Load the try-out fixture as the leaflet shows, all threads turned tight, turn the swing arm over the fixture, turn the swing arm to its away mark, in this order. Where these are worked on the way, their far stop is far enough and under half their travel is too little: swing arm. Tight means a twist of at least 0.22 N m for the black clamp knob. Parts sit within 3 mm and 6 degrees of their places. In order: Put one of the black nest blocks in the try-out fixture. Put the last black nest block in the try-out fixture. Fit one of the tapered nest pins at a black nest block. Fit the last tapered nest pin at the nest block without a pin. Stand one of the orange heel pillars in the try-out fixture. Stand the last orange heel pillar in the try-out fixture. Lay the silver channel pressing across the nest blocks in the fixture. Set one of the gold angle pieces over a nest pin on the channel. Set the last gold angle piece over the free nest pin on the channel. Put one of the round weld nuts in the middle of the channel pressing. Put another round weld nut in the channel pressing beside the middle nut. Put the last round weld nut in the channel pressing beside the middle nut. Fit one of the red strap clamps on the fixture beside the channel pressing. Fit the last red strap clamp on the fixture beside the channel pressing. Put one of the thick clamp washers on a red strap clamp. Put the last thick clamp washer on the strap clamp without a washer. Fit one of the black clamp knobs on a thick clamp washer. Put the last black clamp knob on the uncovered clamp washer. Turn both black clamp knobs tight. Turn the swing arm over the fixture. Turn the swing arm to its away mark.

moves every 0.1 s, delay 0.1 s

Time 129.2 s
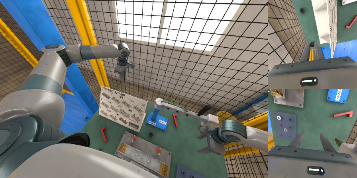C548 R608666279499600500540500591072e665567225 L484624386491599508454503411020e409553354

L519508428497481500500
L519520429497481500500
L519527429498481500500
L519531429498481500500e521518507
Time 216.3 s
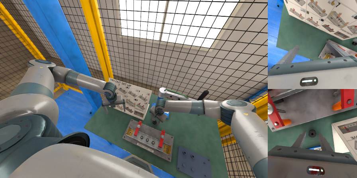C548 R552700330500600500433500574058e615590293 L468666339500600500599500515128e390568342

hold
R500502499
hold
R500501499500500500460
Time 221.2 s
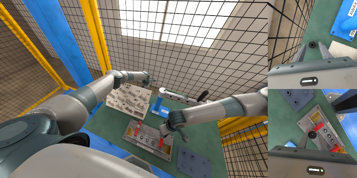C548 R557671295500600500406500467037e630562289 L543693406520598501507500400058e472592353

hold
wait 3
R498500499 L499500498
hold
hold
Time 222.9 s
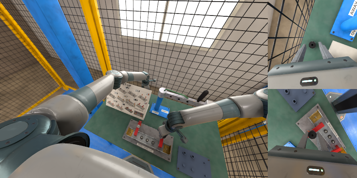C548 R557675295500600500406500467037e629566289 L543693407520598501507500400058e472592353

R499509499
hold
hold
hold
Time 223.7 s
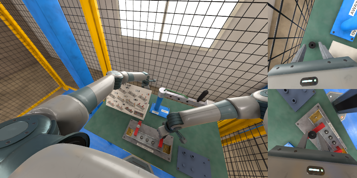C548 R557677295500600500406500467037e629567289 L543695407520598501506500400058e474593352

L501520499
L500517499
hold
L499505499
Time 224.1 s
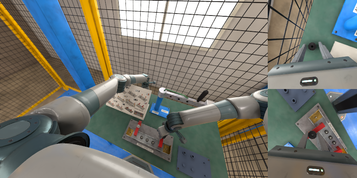C548 R557677295500600500406500467037e629567289 L544700407520598501506500400058e479597348

hold
hold
hold
L499500498500500500460
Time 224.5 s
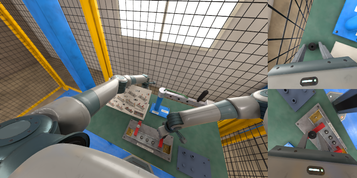C548 R557677295500600500406500467037e629567289 L544701407520598501506500400058e480598348

L499500498500500500460
L499500498500500500460
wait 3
L499491499500501500500
L499481499
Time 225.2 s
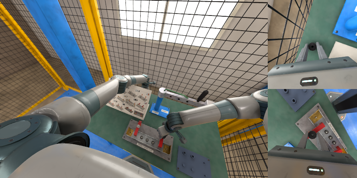C548 R557677295500600500406500467037e629567289 L544701407520598501506500400036e479597348

L498462499500502500500
L498446499500503500500e472463522
L498433498500504500500e471455523
L498427498499505500500e475453520
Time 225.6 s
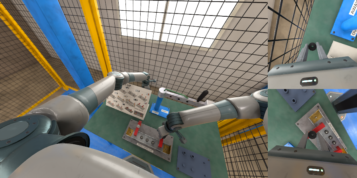C548 R557677295500600500406500467037e629567289 L544689407520598502504501400036e470588355

L499424497499505500500e479453517
L499424497499505500500e483454514
L498423497499505500500
L498423496499505500500
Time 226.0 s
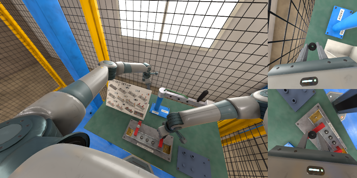C548 R557677295500600500406500467037e629567289 L544666407520598500499501400036e462573360

L497424493499505500500
L496425488500505500500e487456507
L493428480500505501500
L490433471500505501500
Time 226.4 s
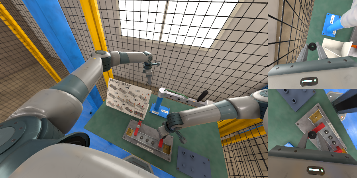C548 R557678295500600500406500467037e629568289 L543642405520598499494501400036e456560362

L486446456499505500500
Re501500500 L482462444499505500500e464475500
L479484435499505500500e462484498
L478504431499505500500
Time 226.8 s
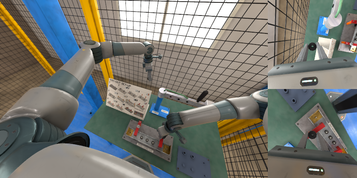C548 R557678295500600500406500467037e629568289 L539625392520598499488501401036e444550362

L478520430499505501500
L479529431498505500500
L479533431498505500500
L479536432498505500500e481515497
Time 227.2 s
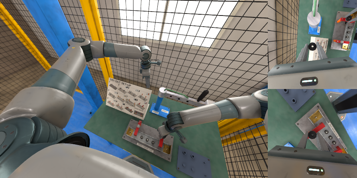C548 R557676295500600500406500467037e629567289 L532629371519598498483501401036e435552362

L479536432499505500500
L479536432499505500500
L479536433499505500500
L480536434499505500500
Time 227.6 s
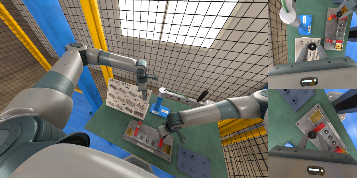C548 R557677295500600500406500467037e629567289 L526641350519598496478501402036e430558361

L480538435499505500500
L480540436500505500500
L481542439500504500500e502533496
L483543443499504500500e504535495
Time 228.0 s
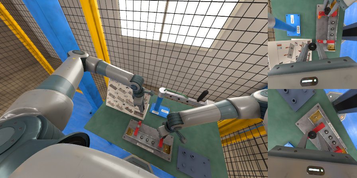C548 R557677295500600500406500467037e629567289 L519653330519598495473500404036e429568359

L486541453499504500500e505534494
L489538464e504531494
L493531477500503500500e502524495
L496522487e501514497
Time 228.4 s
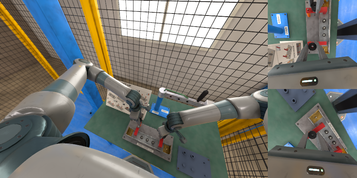C548 R557677295500600500406500467037e629567289 L515666316519598494469500405036e430579358

L498513494
L499507497
hold
hold
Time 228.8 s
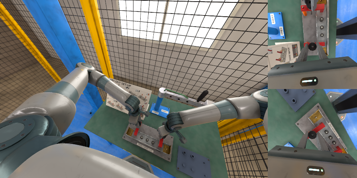C548 R557677295500600500406500467037e629567289 L515670314519598494468500405036e431581357

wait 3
L499502500
hold
hold
L500501500
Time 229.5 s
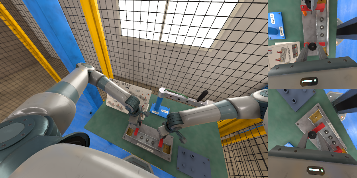C548 R557677295500600500406500467037e629567289 L514670314519598494468500405036e431582357

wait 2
L500504499
L500508499
L500511499
L500513499
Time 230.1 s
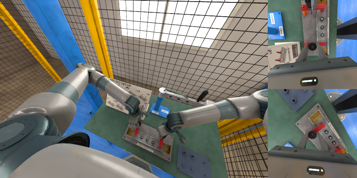C548 R557677295500600500406500467037e629567289 L515672314519598494468500405036e431583357

L500514499
L500514499
L500512499
hold
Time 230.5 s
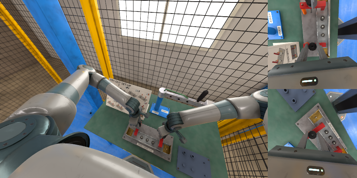C548 R557677295500600500406500467037e629567289 L515676314518598494468500405036e431585356

L499505499
hold
hold
L500503500500500500510
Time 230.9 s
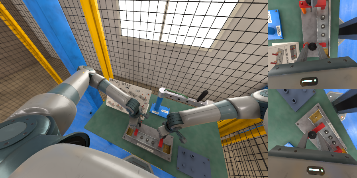C547 R557677296500600500406500467037e629567290 L515677314519598494468500405036e431586356

hold
L500502499
hold
L499496498
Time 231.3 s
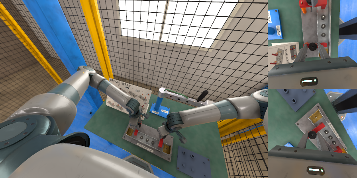C548 R557677295500600500406500467037e629567289 L515677314518598494468500405046e431586356

L499488499
L499481500499493501500
L500477503497481503500
L500478507496468505500e501492503
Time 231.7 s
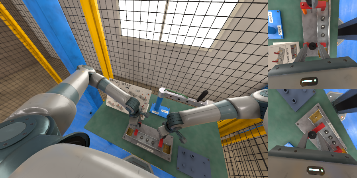C547 R557677295500600500406500467037e629567289 L515672314518598494474499403046e431584356

L500481512495459506500e501495502
L500487517495455507503e501498501
L500492521495453507500e500501500
L500497523496454507500e501502500
